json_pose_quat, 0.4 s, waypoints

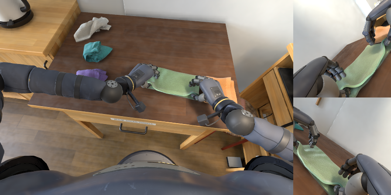R 419 -192 839, 45 24 -86, 86 13 49, 27, tips 15 26 124, 21 68 125, 4 68 125, -13 68 122, -27 70 109. L 469 -26 839, 36 -34 -87, -64 59 -49, 27, tips 15 -26 125, 21 -67 125, 4 -68 125, -13 -68 122, -27 -70 109. Base. Head 0 62. Camera 114 0 1347, 47 0 -88, 0 -100 0
{"right": {"position": [0.419, -0.192, 0.839], "rotation": [0.104, 0.612, 0.745, 0.245], "gripper": 0.027, "thumb": [0.015, 0.026, 0.124], "index": [0.021, 0.068, 0.125], "middle": [0.004, 0.068, 0.125], "ring": [-0.013, 0.068, 0.122], "little": [-0.027, 0.070, 0.109]}, "left": {"position": [0.469, -0.026, 0.839], "rotation": [0.102, -0.386, 0.886, -0.234], "gripper": 0.027, "thumb": [0.015, -0.026, 0.125], "index": [0.021, -0.067, 0.125], "middle": [0.004, -0.068, 0.125], "ring": [-0.013, -0.068, 0.122], "little": [-0.027, -0.070, 0.109]}, "base": [0.000, 0.000, 0.000], "head": [0.000, 1.082]}

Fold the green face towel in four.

{"right": {"position": [0.420, -0.192, 0.840], "gripper": 0.026, "middle": [0.004, 0.067, 0.125]}, "left": {"position": [0.469, -0.027, 0.840], "gripper": 0.026, "index": [0.021, -0.068, 0.125], "middle": [0.004, -0.068, 0.126], "ring": [-0.013, -0.067, 0.122]}}
